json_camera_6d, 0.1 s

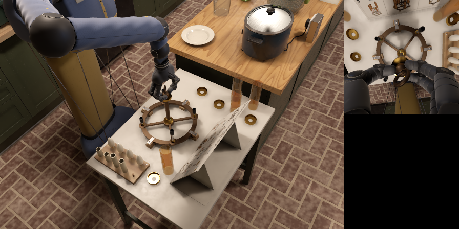R -29 -92 1424, 7 64 76, -75 54 -38, 19, tips 0 -24 159, 15 16 160, -15 19 161. Base. Camera 1255, -7 -64 -77
{"arm": {"position": [-0.029, -0.092, 1.424], "rotation": [0.652, 0.546, -0.527, -0.755, 0.535, -0.379], "gripper": 0.019, "thumb": [0.000, -0.024, 0.159], "index": [0.015, 0.016, 0.160], "middle": [-0.015, 0.019, 0.161]}, "base": [0.000, 0.000, 0.000]}

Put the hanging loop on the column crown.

{"arm": {"position": [-0.031, -0.092, 1.425], "rotation": [0.272, 0.725, -0.632, -0.959, 0.255, -0.121], "gripper": 0.004, "thumb": [0.000, -0.016, 0.155], "index": [0.015, 0.010, 0.158], "middle": [-0.015, 0.010, 0.157]}, "base": [0.000, 0.000, 0.000]}
